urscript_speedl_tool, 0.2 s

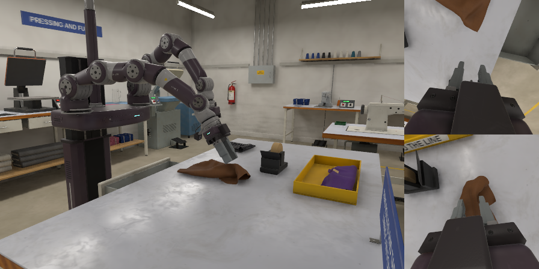R 99 265 953, 48 82 -30, -53 0 -85, 35. L 42 235 1219, 14 99 -9, -84 17 51, 36. Base. Camera 1195, 0 19 98, 100 0 0

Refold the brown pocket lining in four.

speedl(in_tool([0.000, 0.000, 0.000, 0.00, 0.00, 0.00]), a=5) # right
rq_move(159) # right
speedl(in_tool([0.000, 0.000, 0.000, 0.00, 0.00, 0.00]), a=5) # left
rq_move(158) # left
set_base([0.000, 0.000, 0.00])
